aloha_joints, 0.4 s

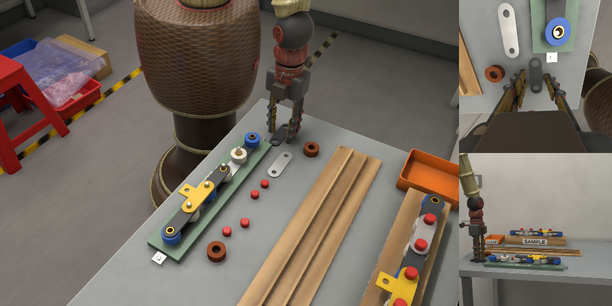R joints 40 15 44 102 0 18 61, 369 -287 802, 0 0 -100, -98 19 0, 44. Torso joints 236. Base. Camera 531 -1027 1481, -27 64 -72, 93 37 -1
[0.703, 0.266, 0.770, 1.787, -0.005, 0.319, 1.066, 0.33, 0.236, 0.000, 0.000, 0.000]

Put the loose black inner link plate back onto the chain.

[0.709, 0.266, 0.772, 1.788, 0.019, 0.314, 1.036, 0.13, 0.236, 0.000, 0.000, 0.000]
